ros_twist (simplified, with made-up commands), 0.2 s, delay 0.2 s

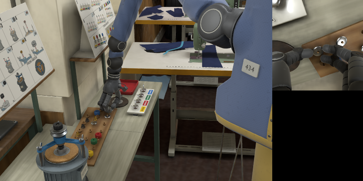R 152 -857 19, 16 -6 -99, 94 30 13, 20, tips 0 -23 158, 15 21 160, -15 19 160. Base. Camera 1063 538 936, -55 -71 -44, -78 63 -4

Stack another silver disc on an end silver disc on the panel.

twist: {linear: {x: 0.000, y: 0.000, z: 0.022}, angular: {x: 0.00, y: 0.00, z: 0.00}}
gripper: {position: 0.017}
thumb: {thumb_x: 0.000, thumb_y: 0.000, thumb_z: 0.000}
index: {index_x: 0.000, index_y: 0.000, index_z: 0.000}
middle: {middle_x: 0.000, middle_y: 0.000, middle_z: 0.000}
cmd_vel: {linear: {x: 0.000, y: 0.000}, angular: {z: 0.00}}
